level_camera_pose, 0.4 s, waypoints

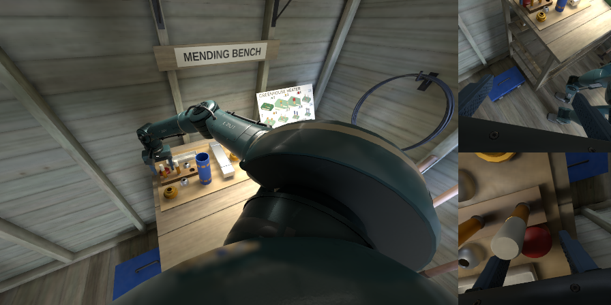R -309 537 490, 0 100 0, -92 0 -38, 66. L -425 235 -102, 23 73 65, 93 2 -36, 110. Base. Head -57 41. Camera 580, 0 66 75, 100 0 0
R423634373500600500408500462066 L394559224523573565593502464110 B500500500 E500500

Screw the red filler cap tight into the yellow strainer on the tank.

R423638373500600500408500462067 L394559225523573565593502464110
